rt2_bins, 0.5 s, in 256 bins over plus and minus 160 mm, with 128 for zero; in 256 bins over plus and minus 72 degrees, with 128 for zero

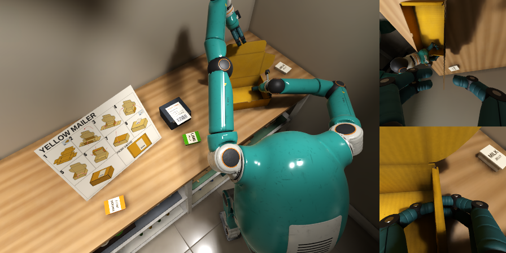R 560 -131 19, 64 -17 -75, -7 -99 15, 4, tips 0 -22 128, 12 0 129, -12 -1 129. L 625 30 296, -12 -49 -86, 99 -4 -11, 34, tips 0 26 129, 12 -25 130, -12 -25 130. Base. Camera -214 411 976, 52 -9 -85, -17 -98 0

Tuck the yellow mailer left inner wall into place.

0 128 128 124 128 128 128 255 128 128 128 128 128 128 128 128 128 126 128 128 128 128 128 186 128 128 128 128 128 128 128 128 128 128 128 128
